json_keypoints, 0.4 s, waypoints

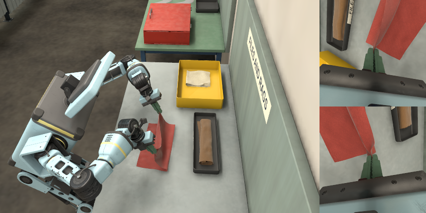R 553 -151 129, 48 12 -87, 88 -6 48, 2. L 554 141 126, 48 -12 -87, -88 -7 -47, 2. Base. Camera 704 -1144 1276, -9 75 -65, 100 9 -3
{"right": {"points": [494.7, -165.1, 233.3, 543.0, -150.4, 123.9, 562.2, -151.8, 134.4]}, "left": {"points": [496.4, 155.1, 230.1, 544.3, 139.9, 120.6, 563.5, 141.5, 130.9]}, "base": [0.0, 0.0, 0.000]}

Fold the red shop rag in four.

{"right": {"points": [475.8, -165.5, 220.3, 527.3, -150.9, 112.4, 545.6, -152.4, 123.0]}, "left": {"points": [478.5, 155.3, 216.8, 529.1, 140.0, 108.6, 546.5, 141.5, 118.3]}, "base": [0.0, -0.1, 0.000]}
